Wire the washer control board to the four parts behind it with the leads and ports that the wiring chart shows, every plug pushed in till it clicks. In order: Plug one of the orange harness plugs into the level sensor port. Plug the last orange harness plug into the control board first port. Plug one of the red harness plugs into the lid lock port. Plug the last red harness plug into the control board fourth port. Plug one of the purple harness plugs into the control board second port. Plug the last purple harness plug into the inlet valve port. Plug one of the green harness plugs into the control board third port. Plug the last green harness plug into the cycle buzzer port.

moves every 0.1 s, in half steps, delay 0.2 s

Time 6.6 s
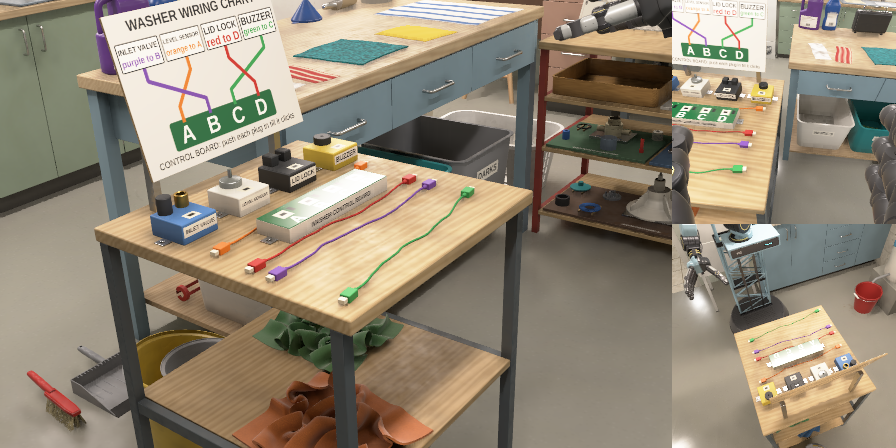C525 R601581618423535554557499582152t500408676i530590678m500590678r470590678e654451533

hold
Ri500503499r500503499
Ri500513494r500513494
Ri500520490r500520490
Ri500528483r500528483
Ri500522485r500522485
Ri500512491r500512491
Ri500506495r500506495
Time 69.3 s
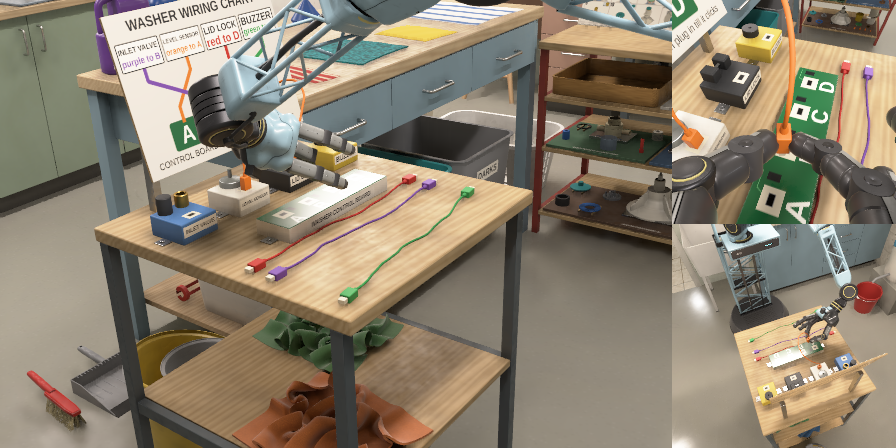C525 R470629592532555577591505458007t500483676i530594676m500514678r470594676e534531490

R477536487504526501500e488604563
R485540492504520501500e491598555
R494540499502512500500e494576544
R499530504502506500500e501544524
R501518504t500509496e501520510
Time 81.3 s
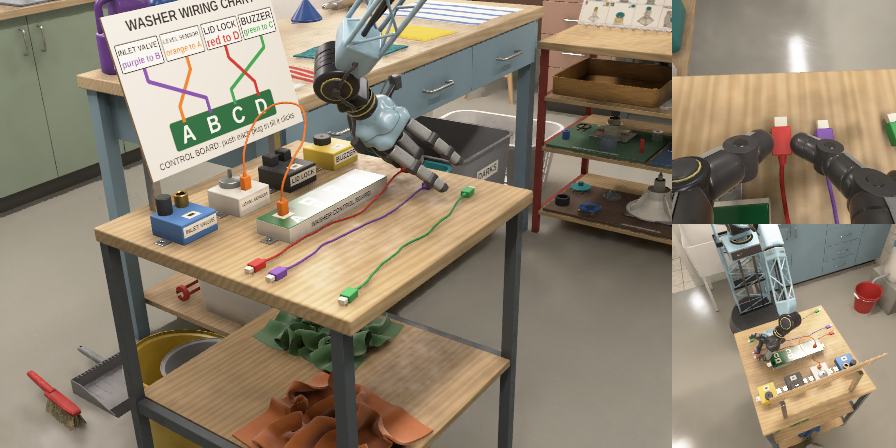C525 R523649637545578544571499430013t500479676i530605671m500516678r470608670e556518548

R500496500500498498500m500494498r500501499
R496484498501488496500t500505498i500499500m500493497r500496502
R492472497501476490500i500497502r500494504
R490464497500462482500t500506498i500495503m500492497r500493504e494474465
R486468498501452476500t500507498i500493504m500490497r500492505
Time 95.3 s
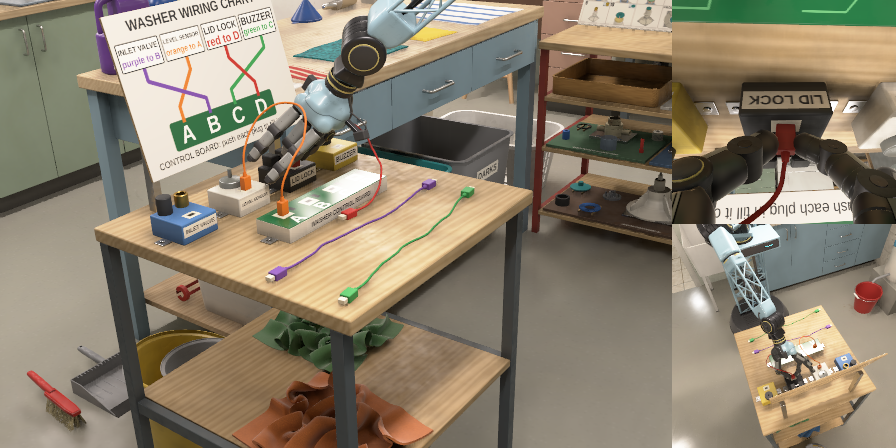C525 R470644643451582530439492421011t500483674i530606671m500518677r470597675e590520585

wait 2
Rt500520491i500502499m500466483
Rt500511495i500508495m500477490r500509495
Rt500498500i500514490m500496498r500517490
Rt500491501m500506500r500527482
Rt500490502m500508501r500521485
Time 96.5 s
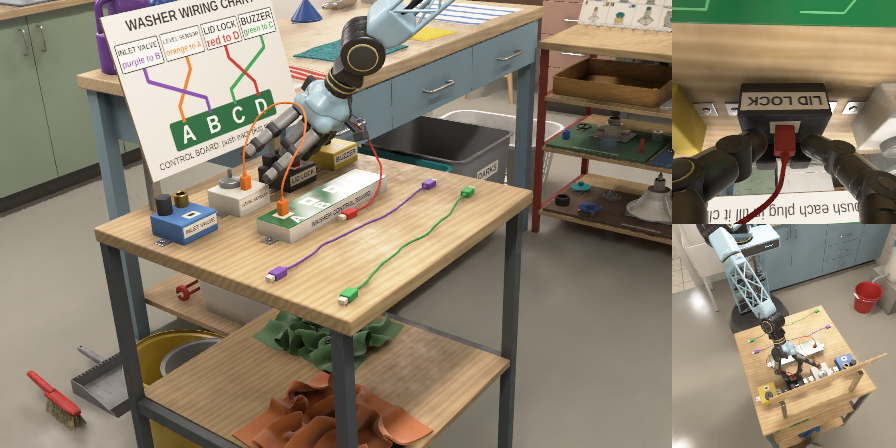C525 R470644642451582530439491422028t500473676i530617664m500525678r470623658e591520585

R515490492
R524486487i500504496
R535486478i500503497
R553486467i500503497
R572486459
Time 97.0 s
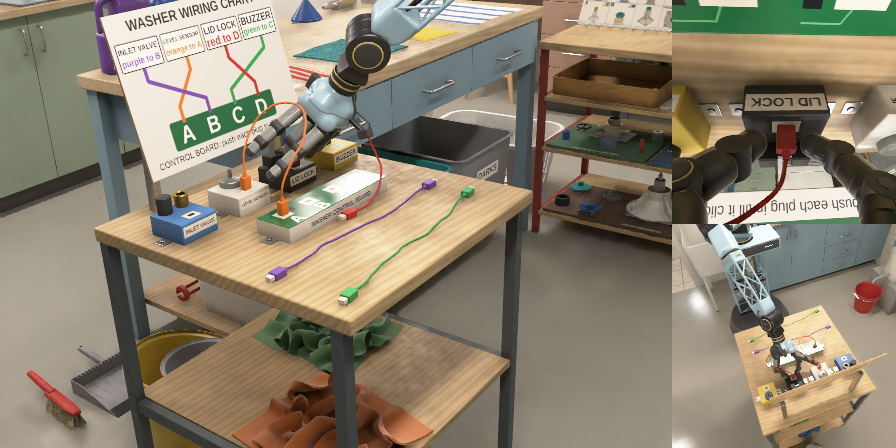C525 R473643641451582530439491422028t500473676i530620661m500525678r470624657e592516583

R593482454500500500500i500503497
R603480453498506500500i500503497
R598474460490526501500i500503497
R579474470484546502500i500503497
R553480479481558506500
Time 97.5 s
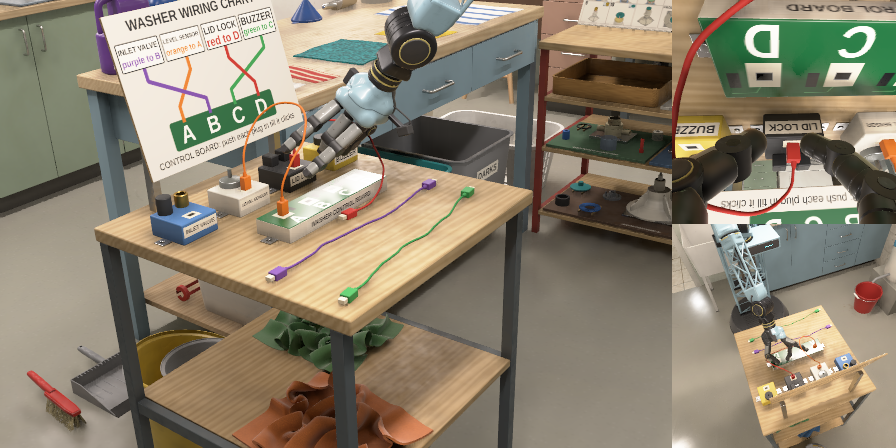C525 R493638631450581530438491422028t500473676i530618663m500525678r470624657e593496569

R535486482481562506500i500505496
R524488485483562508500i500506495
R522490485485564508500
R516488482487566510500i500505496
R513488477486566512500i500505496e455492428
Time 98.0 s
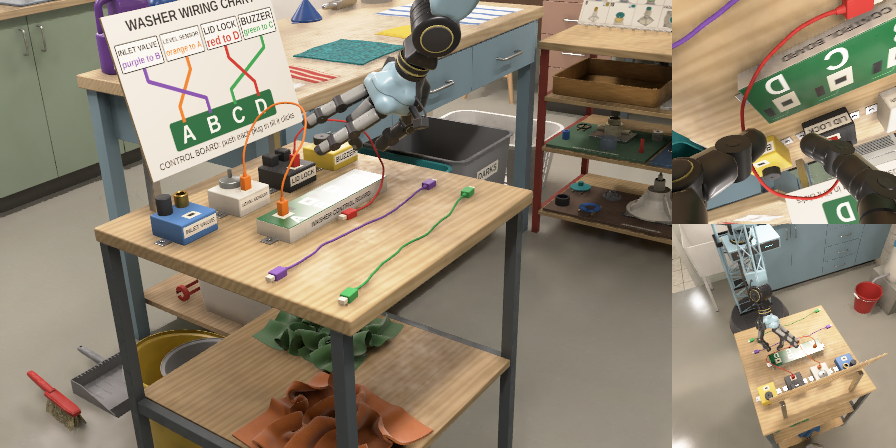C525 R507633626461584538411476462028t500473676i530618663m500525678r470624657e586485549

R513490477488568517500i500505496e457496430
R513492479488570519500i500503497e455502428
R506492472487576523500e452506421
R502492468486582528500e452510419
R502492468488586533500e456512422
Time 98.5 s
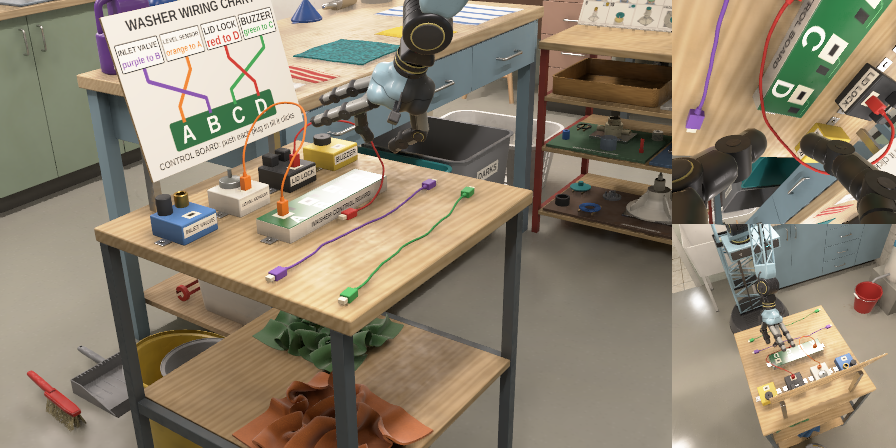C525 R512630621475585546410462521028t500473676i530623659m500524678r470624657e576483531

R498496467487586535500e463514431
R496496469485588536500e469512442
R494498471483586540500e476510453
R494498471480586542500e483506463
R494500471478584542500e489504474
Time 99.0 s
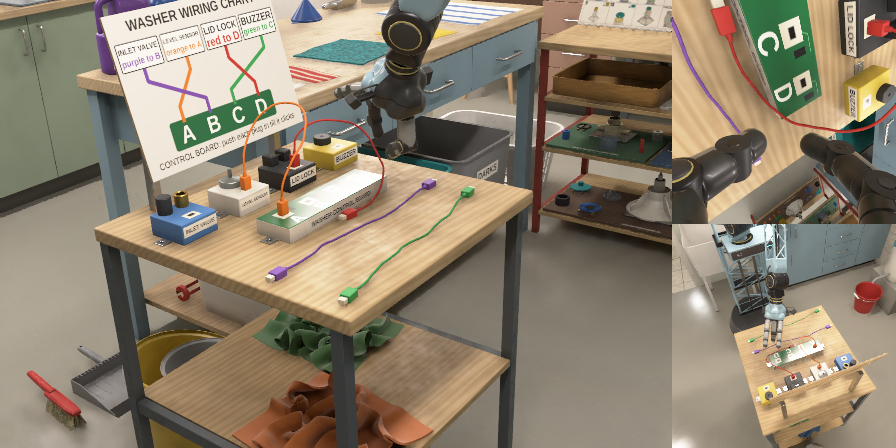C525 R513629614486586549464449578028t500473676i530624657m500524678r470624657e567485514

R491500475477584539500e496502487
R491502477475584539500
R491502477473584539500
R489504476469584538500
R487506478465584538500
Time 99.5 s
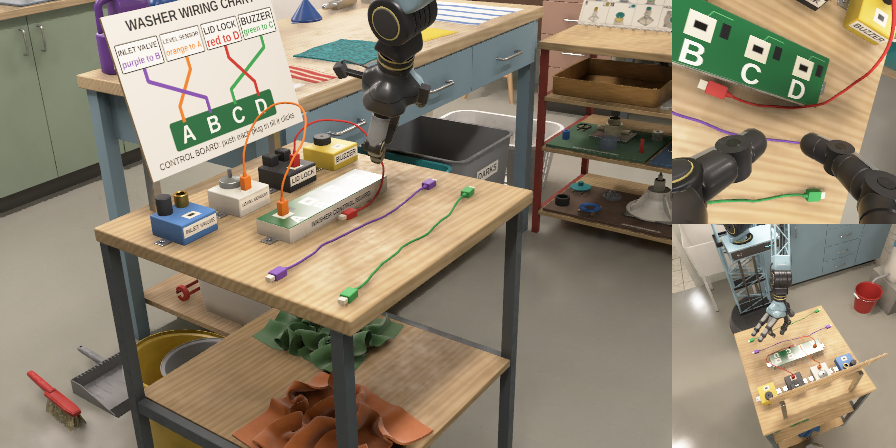C525 R511628607489591541547468583028t500473676i530624657m500524678r470624657e565485508

R486508482463582536500
R486512484459582533500
R486514484456582531500
R485518490452582528500
R483520492451580524500
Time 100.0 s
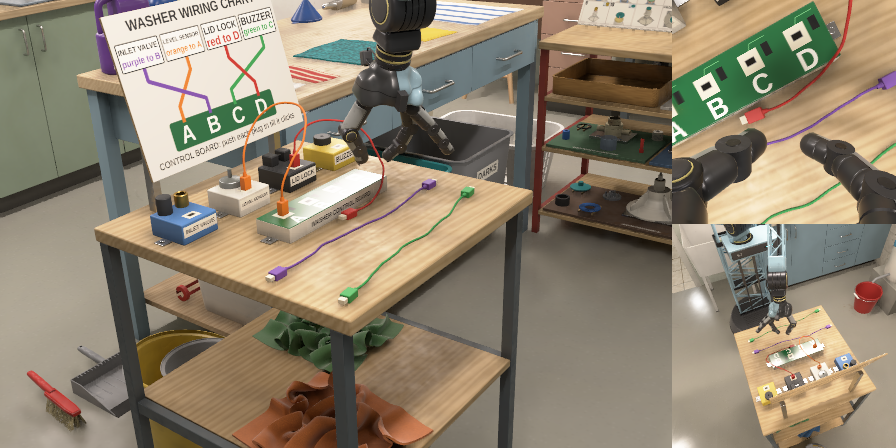C525 R507630601483596522595511528028t500473676i530624657m500524678r470624657e566486513

R483522494447578519500
R482526496445576517500
R484532500442574513500
R484536502440570510500
R488540502449556505500e484552558
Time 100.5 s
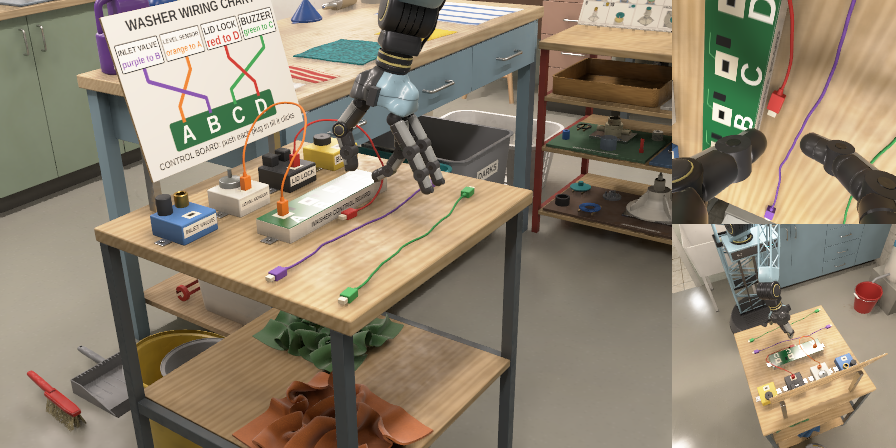C525 R503636597471596496583524449028t500473676i530624657m500524678r470624657e565491525

R492542503461540503500e482550546
R496530501478522501500
hold
hold
hold
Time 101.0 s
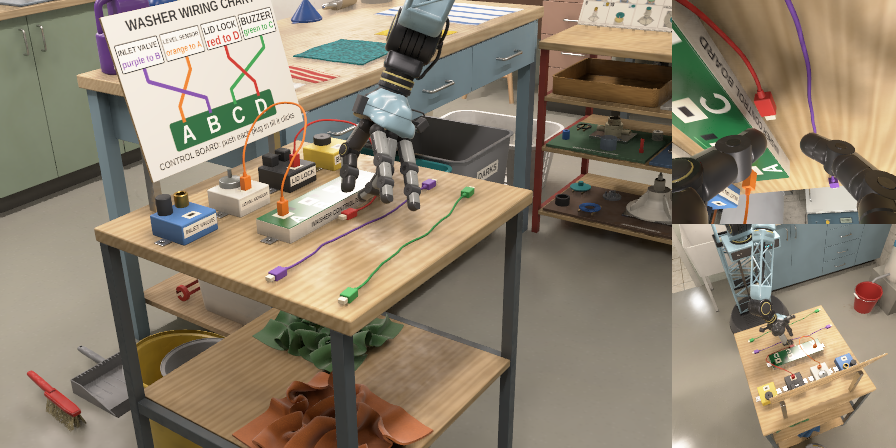C525 R499645597461589476550499414028t500473676i530624657m500524678r470624657e561503538

R498516502
R498532504500496502500
R498536504
R500530502500498500500
R500522498
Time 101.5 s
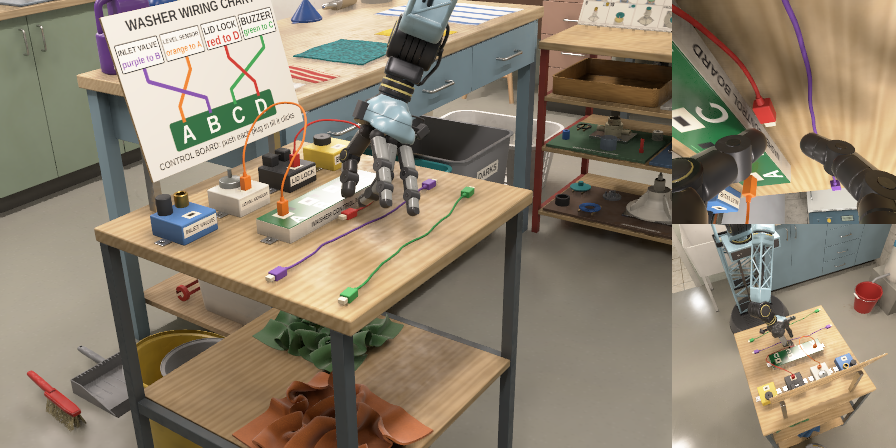C525 R499648598460588475551499414028t500473676i530624657m500524678r470624657e560505540

R500520498
Rt500496501
R500510500t500495502
Rt500494502
hold
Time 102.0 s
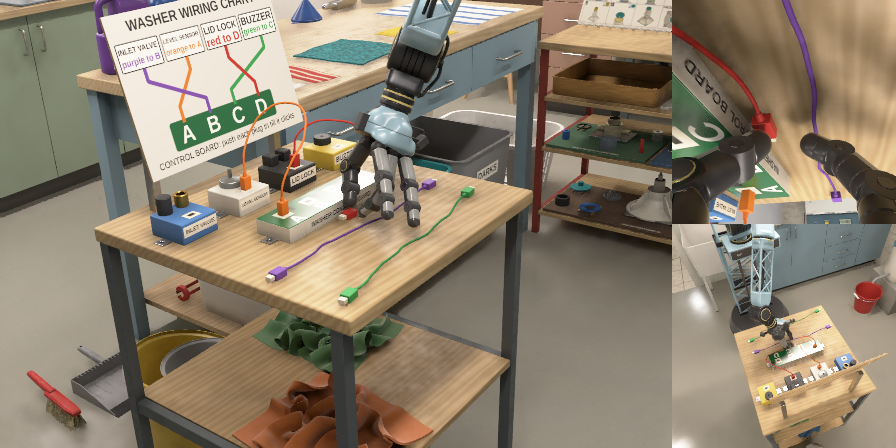C525 R499652598460588475552500414024t500477674i530624657m500524678r470624657e559507542

Rt500493503
R507508493t500492503
R516504484t500491503
R525506477
R530508474
R528508473
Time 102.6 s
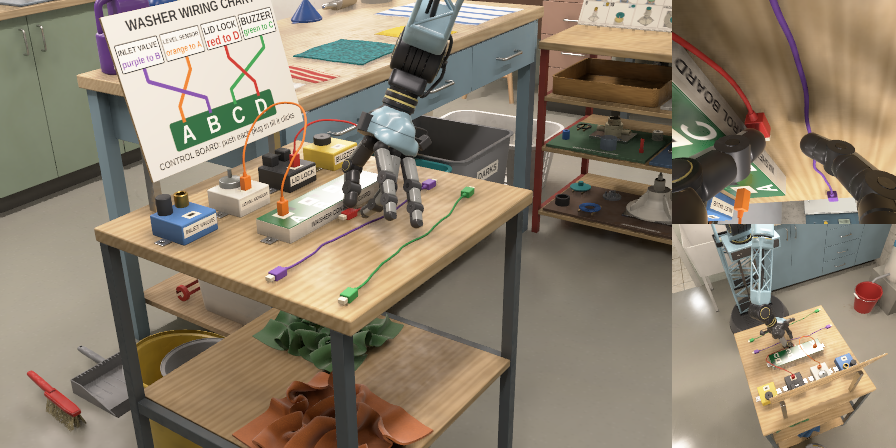C525 R500652596460588476552500414031t500470677i530624657m500524678r470624657e560506541

R523508477t500503500
R512504487t500504500
R500492502498494500500t500505499
R494484513493474505500t500504499
R493488523489452511500e501542553
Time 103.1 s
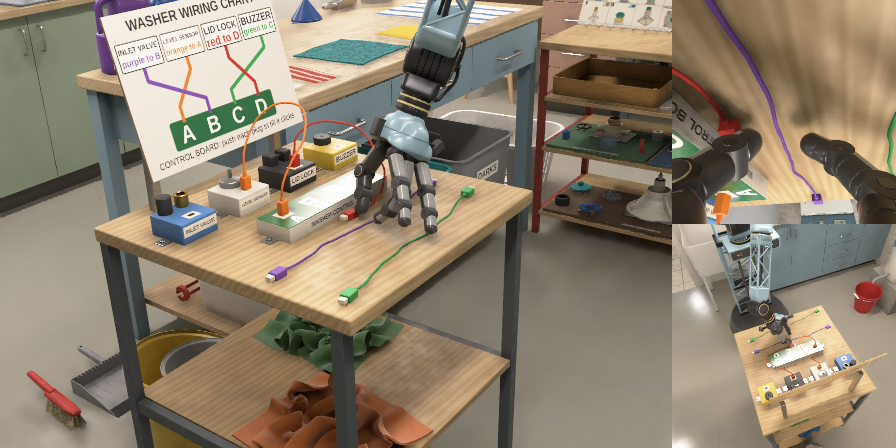C525 R505652591460588475552499414032t500469677i530624657m500524678r470624657e562502540

R492496529486440512500t500502499
R493504525486442512500
R496504516491462509500
hold
R500498500498498502500
